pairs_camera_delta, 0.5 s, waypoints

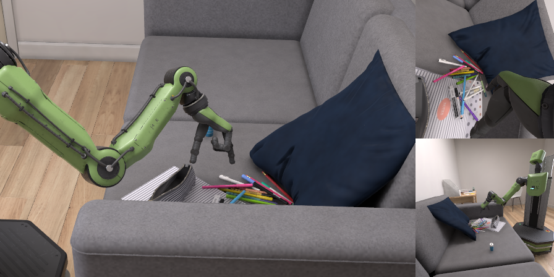R 14 52 1630, -7 99 10, 94 3 33, 63, tips 15 -6 125, 15 100 125, 6 43 74, -10 40 66. Camera 1539, 3 -85 -53

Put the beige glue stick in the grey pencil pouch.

position x=+103 y=+88 z=+19 rotation rx=+15.0 ry=+28.7 rz=+10.2 thumb thumb_x=+0 thumb_y=+0 thumb_z=+0 index index_x=+0 index_y=+0 index_z=+1 middle middle_x=+0 middle_y=+0 middle_z=+0 ring ring_x=+0 ring_y=+0 ring_z=+0
